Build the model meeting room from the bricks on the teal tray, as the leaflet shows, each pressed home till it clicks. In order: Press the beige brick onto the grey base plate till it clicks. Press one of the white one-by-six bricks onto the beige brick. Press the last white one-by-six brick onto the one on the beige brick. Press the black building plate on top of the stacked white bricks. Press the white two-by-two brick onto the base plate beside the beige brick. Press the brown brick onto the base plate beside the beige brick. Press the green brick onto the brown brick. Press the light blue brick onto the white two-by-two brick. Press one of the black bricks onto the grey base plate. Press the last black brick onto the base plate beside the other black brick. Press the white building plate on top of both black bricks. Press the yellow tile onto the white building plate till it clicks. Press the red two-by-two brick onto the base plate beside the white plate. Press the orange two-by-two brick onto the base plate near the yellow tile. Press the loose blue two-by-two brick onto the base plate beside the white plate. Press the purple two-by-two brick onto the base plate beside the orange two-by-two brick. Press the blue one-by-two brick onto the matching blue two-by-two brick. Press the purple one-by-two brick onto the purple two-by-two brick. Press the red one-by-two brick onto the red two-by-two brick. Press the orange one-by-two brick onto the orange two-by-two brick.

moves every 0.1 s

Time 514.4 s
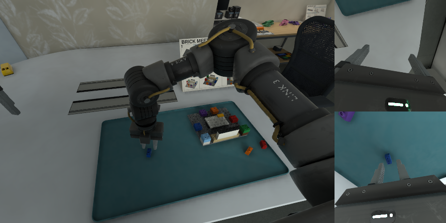C544 R482632333500600500599500489034e537538340 L397571306500600500481500402110e372491249

R495523500500495500500
R497522500
R499518500
R501512500
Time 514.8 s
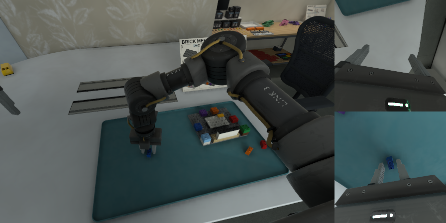C544 R481640333500600500600500494034e535544340 L397572306500600500481500402110e372491249

hold
hold
hold
R500500500500500500466
hold
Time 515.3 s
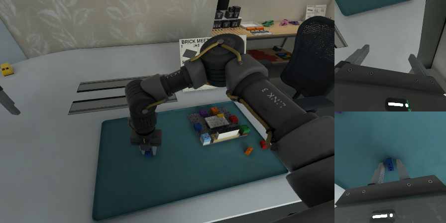C544 R481642333500600500600500494034e534545341 L397571306500600500481500402110e372491249

hold
hold
hold
hold
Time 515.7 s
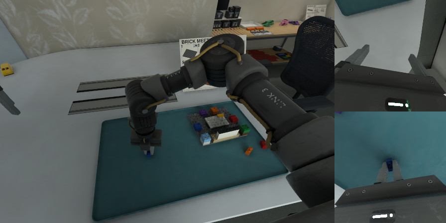C544 R481642333500600500600500494014e534545341 L397571306500600500481500402110e372491249

hold
hold
R500490500
R502479501500499500500
R512473508500497500500
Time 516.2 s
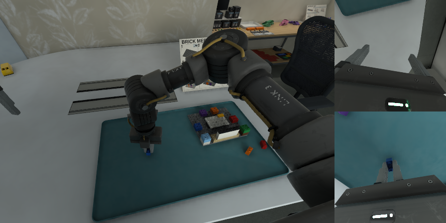C544 R481637333500600500600500495014e535542340 L397572306500600500481500402110e372491249

R526475515499495500500
R538481523499493500500e539481505
R545488528500492500500e545485505
R549493530500492500500e546489503
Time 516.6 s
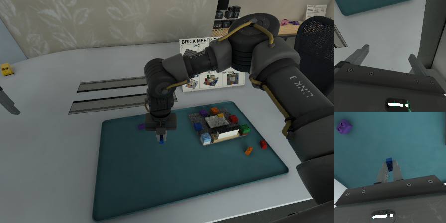C544 R496630343500600500600500505014e549535342 L397572306500600500481500402110e372491249

R550494530500492500500
R548494530500493500500
R547494530500493500500
R548495530500492499500
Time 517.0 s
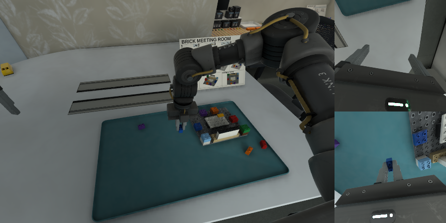C544 R516627355500600500599501515014e568532342 L397571306500600500481500402110e372490249

R548496529500492500500
R545502527500493500500e531499495
R538509523500494500500e523501496
R524516515501495499500e512506499
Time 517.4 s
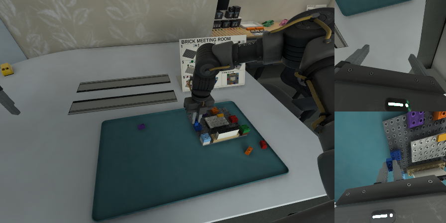C544 R532629365500600499597501525014e580532340 L397571306500600500481500402110e371490249

R510518507
R501515502
R499510500500500500500
hold
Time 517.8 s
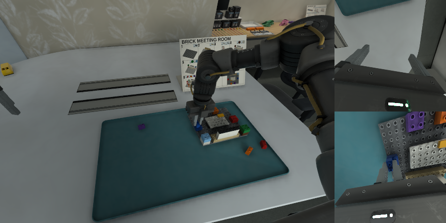C544 R534635366500600500597500526014e582536341 L397572306500600500481500402110e372490249

hold
hold
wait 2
R500499499
R500498499
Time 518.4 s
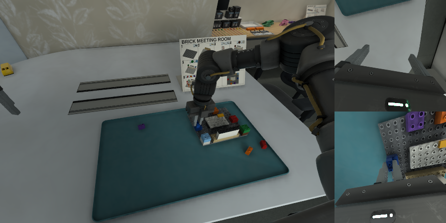C544 R534635366500600500597500526014e582536341 L397571306500600500481500402110e372490249

hold
R500500500
R500502500
R500504500
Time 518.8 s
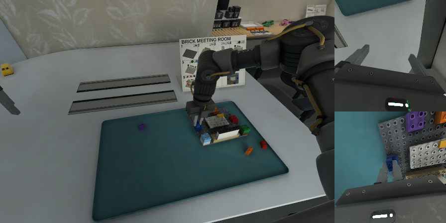C544 R534635366500600500597500526014e582536341 L397571306500600500481500402110e372490249

R500506500
R500508500
R500509500
R500511500
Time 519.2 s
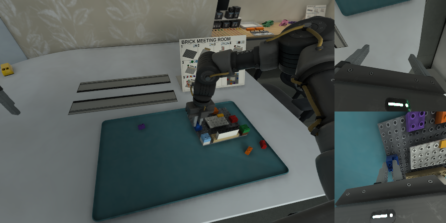C544 R534636367500600501597500526014e581537342 L397571306500600500481500402110e372491249

hold
hold
R500507500
R500504500
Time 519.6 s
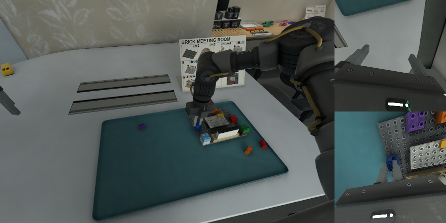C544 R534636367500600501597500526014e581537342 L397571306500600500481500402110e372491250

R500503500
hold
hold
R500503500500500500512
hold
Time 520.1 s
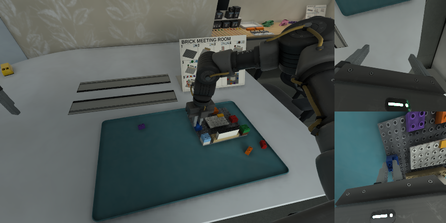C544 R534636366500600500597500526014e582537342 L397571306500600500481500402110e372490249

hold
hold
R500498500
R500489499
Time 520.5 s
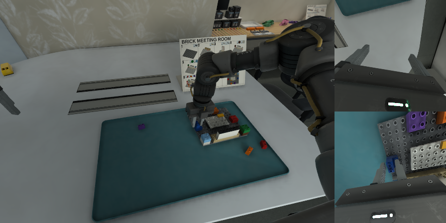C544 R534636366500600500597500526026e582537341 L397571306500600500481500402110e372490249

R499480499
R492475500500499500500
R483475500499498500524
R467484501499498500500
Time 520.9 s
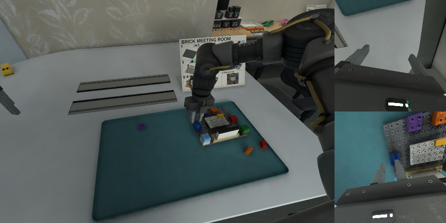C544 R531628366500600500596500527026e580532341 L397571306500600500481500402110e372490249

R454493502500497500500
R445501502500497500500
R443504501500497500500e446502503
R444506501500497500500e444506501
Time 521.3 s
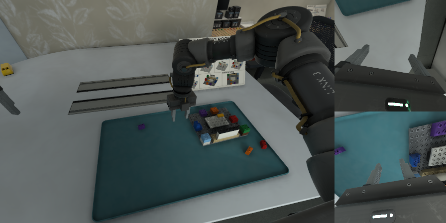C544 R511626367500600500595500531050e562532342 L397571306500600500481500402110e372490249

R446506501500497500500e445508498
R445505501501497500500
R445505501501497500500
R446505502500496500500
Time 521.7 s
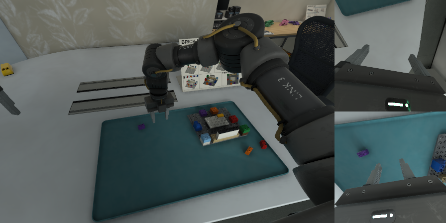C544 R489629367500600500594500535050e539536341 L397571306500600500481500402110e372491249

R448506502500497501500
R457505501501497501500
R469503501
R481501501
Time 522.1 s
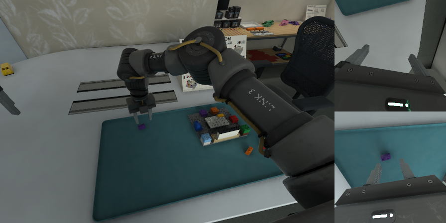C544 R472631368500600500592500538050e521540335 L397572306500600500481500402110e372491249

R490501500500499500500
R496500500
hold
R500500501
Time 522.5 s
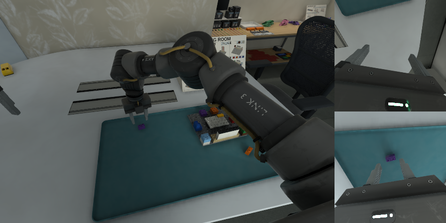C544 R468631368500600500592500539050e516542333 L397572306500600500481500402110e372491249

hold
hold
R501509500500498500500
R501518500500497500500
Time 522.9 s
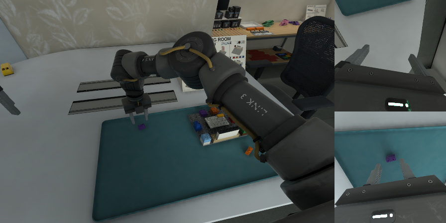C544 R468632368500600500592500540050e516542333 L397572306500600500481500402110e372491249

R500524500500497500500
R500523501
R500517500
R500511500
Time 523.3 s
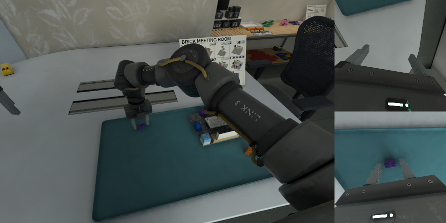C544 R469641368500600499591500542050e515548333 L397572306500600500481500402110e372491249

R500505500
hold
hold
R500500500500499500460
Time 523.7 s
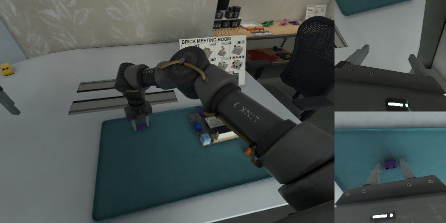C544 R468642368500600500591500542050e515550333 L397572306500600500481500402110e372491249

R500500500500499500460
R500500500500500500460
R500499500500501500462
hold
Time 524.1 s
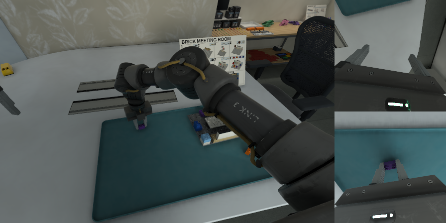C544 R468642368500600500591500542030e515550333 L397572306500600500481500402110e372491249

hold
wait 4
R501490499
R503480500
R513474504500501500500
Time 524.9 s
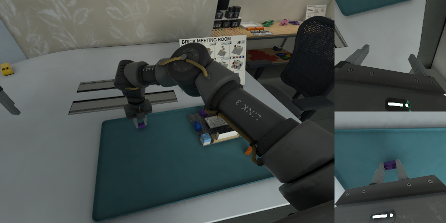C544 R469638368500600500591500542030e516547333 L397572306500600500481500402110e372491249

R525476507500502500500
R539482512500503500500
R548489515499503500500
R553493517499503500500
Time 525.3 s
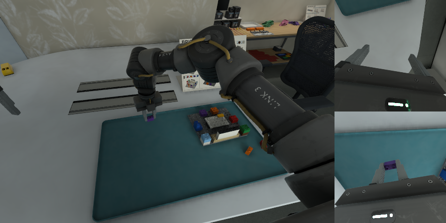C544 R482631373500600500592500539030e530539339 L397572306500600500481500402110e372491249

R554496516500503500500
R553496516500503500500e545488508
R552495515500503500500e542491506
R552495515500503500500e540492504
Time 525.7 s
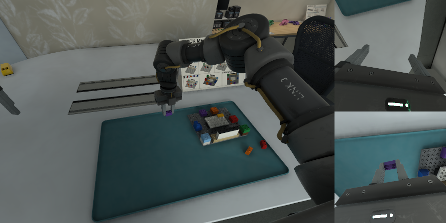C544 R503629379500600500593500536030e548535342 L397571306500600500481500402110e372490249

R552495516500503500500
R553496517500504500500
R553497516500504499500e536500500
R553497516500503499500e535505500
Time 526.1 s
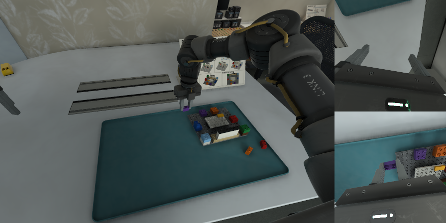C544 R524627386500600500595500531030e563534343 L397571306500600500481500402110e372491249

R551498516500503500500
R546504514500503500500
R539512511500503500500
R524517507
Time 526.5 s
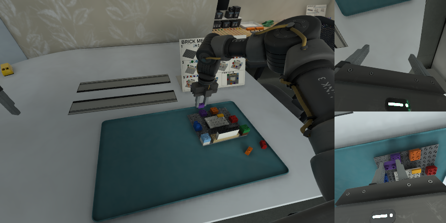C544 R543629391500600500596500527030e574537343 L397572306500600500481500402110e372491249

R510518503e505517502
R501514501e501515502
R499509500
R499504500
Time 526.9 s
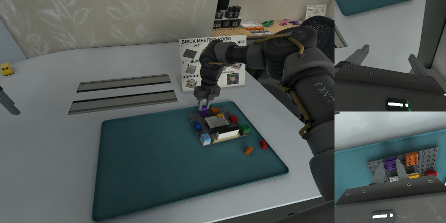C544 R546635392500600500596500527030e576542343 L397571306500600500481500402110e372490249

hold
hold
hold
hold
R500504499
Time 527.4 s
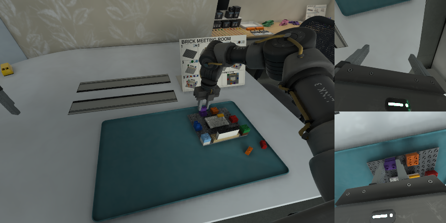C544 R545635392500600500596500526030e576542343 L397571306500600500481500402110e372490249

R500508499
R500510499
R500510499
R500511499
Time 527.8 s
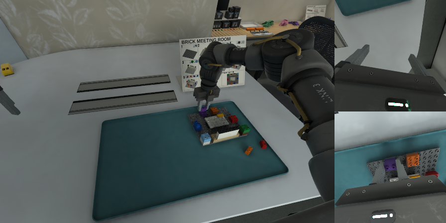C544 R546636393500600501596500526030e576543344 L397571306500600500481500402110e372491250

R500510499
R500507499
R501503499
hold
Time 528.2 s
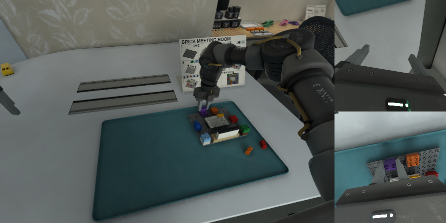C544 R546636392500600500596500526030e576543344 L397571306500600500481500402110e372491249

hold
hold
R500503499499500500512
hold
